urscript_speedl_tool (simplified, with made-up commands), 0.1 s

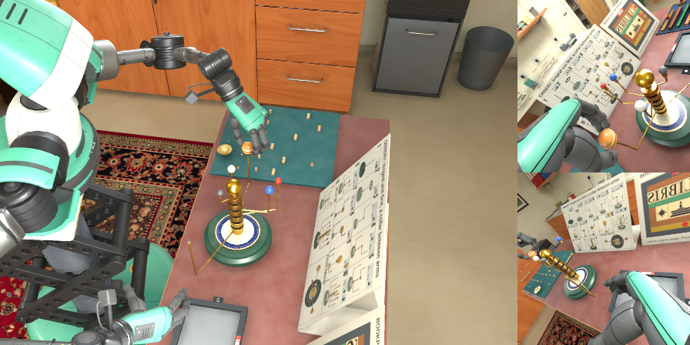R -233 946 519, -15 48 87, 96 27 1, 96, tips 15 -12 123, 21 106 124, 4 106 125, -13 107 122, -28 104 102. L -44 899 898, 1 100 1, -76 0 65, 36, tips 15 -21 125, 24 -72 125, 7 -72 126, -10 -41 60, -22 -40 54. Base. Camera 1869, -2 74 67, 100 2 0

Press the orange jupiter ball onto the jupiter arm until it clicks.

right: speedl(in_tool([0.000, 0.000, 0.000, 0.00, 0.00, 0.00]), a=5)
right: rq_move(0)
right: set_thumb([0.000, 0.000, 0.000])
right: set_index([0.000, 0.000, 0.000])
right: set_middle([0.000, 0.000, 0.000])
right: set_ring([0.000, 0.000, 0.000])
right: set_little([0.000, 0.000, 0.000])
left: speedl(in_tool([-0.002, 0.008, -0.030, 0.00, 0.00, 0.00]), a=5)
left: rq_move(159)
left: set_thumb([0.000, 0.000, 0.000])
left: set_index([0.000, 0.000, 0.000])
left: set_middle([0.000, 0.000, 0.000])
left: set_ring([0.000, 0.000, 0.000])
left: set_little([-0.010, -0.008, -0.001])
set_base([0.000, 0.000, 0.00])
